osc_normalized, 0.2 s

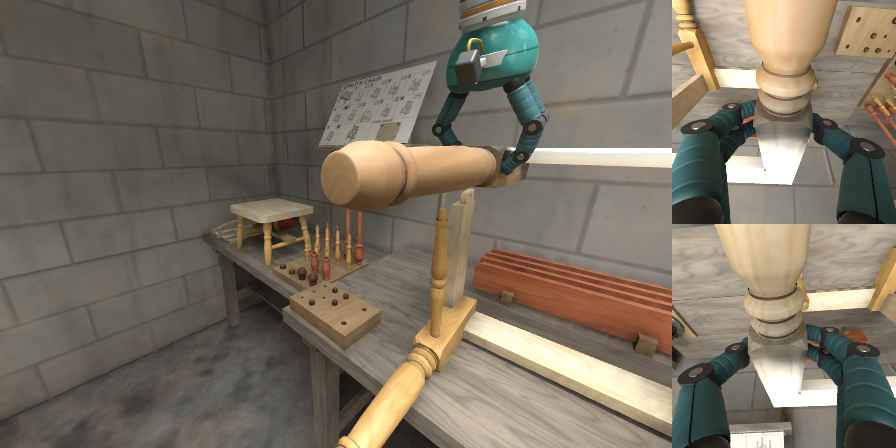R 566 -159 1065, 34 2 -94, -1 100 1, 45, tips 0 -37 145, 12 26 146, -12 26 147. L 559 180 1069, 33 1 -94, -1 100 0, 46, tips 0 31 145, 12 -32 146, -12 -32 147. Base. Head 46 16. Camera 173 68 1076, 67 69 -28, 72 -70 0

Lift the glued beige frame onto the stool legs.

[0.000, 0.000, 0.000, 0.000, 0.000, 0.000, 0.52, 0.000, 0.000, 0.000, 0.000, 0.000, 0.000, 0.000, 0.000, 0.000, 0.000, 0.000, 0.000, 0.000, 0.000, 0.000, 0.51, 0.000, 0.000, 0.000, 0.000, 0.000, 0.000, 0.000, 0.000, 0.000, -0.020, 0.074, 0.002, 0.000, 0.000]
